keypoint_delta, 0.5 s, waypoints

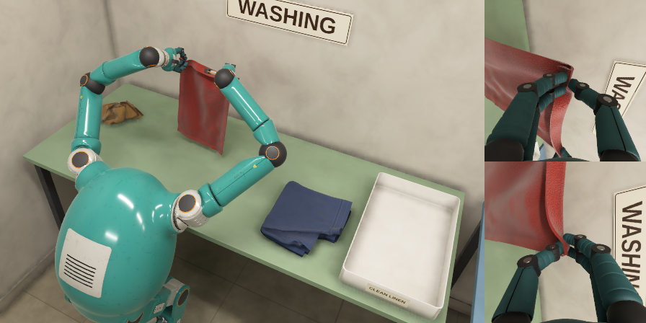R -24 846 1480, 4 44 90, 22 -88 42, 0, tips 0 -6 146, 12 4 148, -12 6 147. L -210 848 1581, 41 47 78, 22 -88 42, 1, tips 0 12 147, 12 -5 146, -12 -6 146. Base. Camera 1297, 2 66 75, 100 -3 0

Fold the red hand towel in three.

R499500501500504498501496501t500518491i500484492m500486494 L499500501499504498501496501t500482491i500511495m500513494 B500500501
